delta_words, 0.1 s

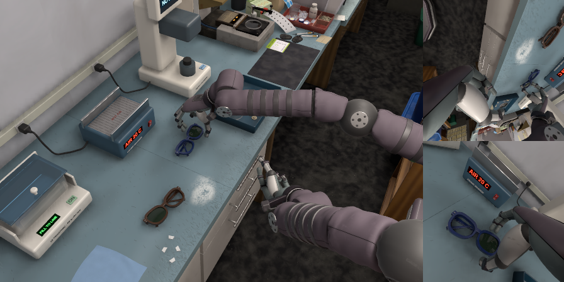R -54 966 943, -1 100 1, -92 -2 39, 66, tips 15 1 140, 24 81 141, 7 82 141, -9 35 59, -23 34 54. L 139 867 706, -35 -5 94, 2 -100 -5, 19, tips 15 -17 140, 15 -66 141, 6 -35 79, -9 -32 70, -23 -32 62. Camera 1891, 0 73 68, 100 0 0

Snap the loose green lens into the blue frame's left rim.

R right 0 open 3t500499500i500503500m500502500r500497508l501499506 L right 0 close 1t500500500i500500500m501499500r500500500l500500500
